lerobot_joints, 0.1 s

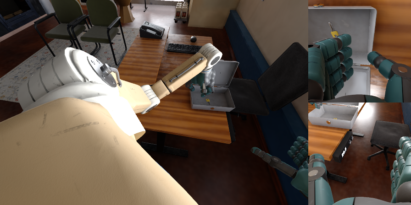R joints 16 15 85 73 -65 24, 602 -102 101, 45 79 -41, 87 -49 0, 156, tips 0 -96 181, 43 93 184, 14 93 184, -14 93 184, -43 93 184. L joints 28 23 92 17 -105 -34, 588 356 104, 23 10 -97, -75 66 -11, 33, tips 0 32 181, 43 -27 183, 14 -27 183, -14 -27 183, -43 -27 183. Torso joints 520. Camera 66 62 661, 34 51 -79, 83 -56 0
{"right_j1.pos": 15.8, "right_j2.pos": 14.6, "right_j3.pos": 84.9, "right_j4.pos": 72.7, "right_j5.pos": -64.7, "right_j6.pos": 23.8, "right_grip.pos": 100, "right_thumb_x.pos": 0.0, "right_thumb_y.pos": -96.2, "right_thumb_z.pos": 180.7, "right_index_x.pos": 42.7, "right_index_y.pos": 93.0, "right_index_z.pos": 183.6, "right_middle_x.pos": 14.2, "right_middle_y.pos": 93.0, "right_middle_z.pos": 183.6, "right_ring_x.pos": -14.2, "right_ring_y.pos": 93.0, "right_ring_z.pos": 183.6, "right_little_x.pos": -42.7, "right_little_y.pos": 93.0, "right_little_z.pos": 183.6, "left_j1.pos": 27.7, "left_j2.pos": 23.5, "left_j3.pos": 92.0, "left_j4.pos": 17.5, "left_j5.pos": -104.8, "left_j6.pos": -33.9, "left_grip.pos": 21, "left_thumb_x.pos": 0.0, "left_thumb_y.pos": 31.6, "left_thumb_z.pos": 180.7, "left_index_x.pos": 42.7, "left_index_y.pos": -27.4, "left_index_z.pos": 183.2, "left_middle_x.pos": 14.2, "left_middle_y.pos": -27.4, "left_middle_z.pos": 183.2, "left_ring_x.pos": -14.2, "left_ring_y.pos": -27.4, "left_ring_z.pos": 183.2, "left_little_x.pos": -42.7, "left_little_y.pos": -27.4, "left_little_z.pos": 183.2, "t1.pos": 520.3}

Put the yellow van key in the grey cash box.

{"right_j1.pos": 15.8, "right_j2.pos": 14.5, "right_j3.pos": 84.9, "right_j4.pos": 72.6, "right_j5.pos": -64.7, "right_j6.pos": 23.8, "right_grip.pos": 100, "right_thumb_x.pos": 0.0, "right_thumb_y.pos": -96.4, "right_thumb_z.pos": 180.4, "right_index_x.pos": 42.7, "right_index_y.pos": 92.8, "right_index_z.pos": 183.7, "right_middle_x.pos": 14.2, "right_middle_y.pos": 92.8, "right_middle_z.pos": 183.7, "right_ring_x.pos": -14.2, "right_ring_y.pos": 92.8, "right_ring_z.pos": 183.7, "right_little_x.pos": -42.7, "right_little_y.pos": 92.8, "right_little_z.pos": 183.7, "left_j1.pos": 24.0, "left_j2.pos": 23.5, "left_j3.pos": 92.4, "left_j4.pos": 15.0, "left_j5.pos": -101.7, "left_j6.pos": -36.0, "left_grip.pos": 21, "left_thumb_x.pos": 0.0, "left_thumb_y.pos": 31.3, "left_thumb_z.pos": 180.4, "left_index_x.pos": 42.7, "left_index_y.pos": -27.5, "left_index_z.pos": 183.1, "left_middle_x.pos": 14.2, "left_middle_y.pos": -27.5, "left_middle_z.pos": 183.1, "left_ring_x.pos": -14.2, "left_ring_y.pos": -27.5, "left_ring_z.pos": 183.1, "left_little_x.pos": -42.7, "left_little_y.pos": -27.4, "left_little_z.pos": 183.1, "t1.pos": 520.3}
